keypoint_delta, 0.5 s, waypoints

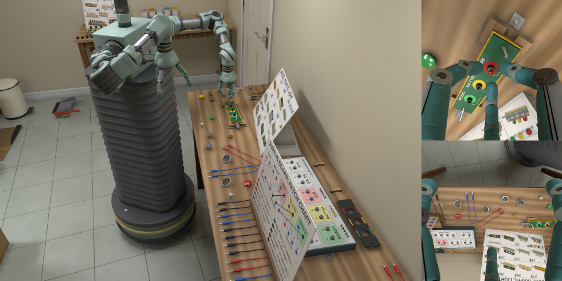R -194 615 1246, 0 100 0, 36 0 93, 142, tips 0 -82 147, 71 41 147, -71 41 147. L 62 923 1725, 0 100 0, 38 0 93, 27, tips 0 21 146, 19 -11 147, -19 -11 147. Base. Camera 1016, -2 58 81, 100 4 0

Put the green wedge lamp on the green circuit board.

R500500502499499499499499499 L403514650503500504497500497t500500500i500500500m500501500 B500500500
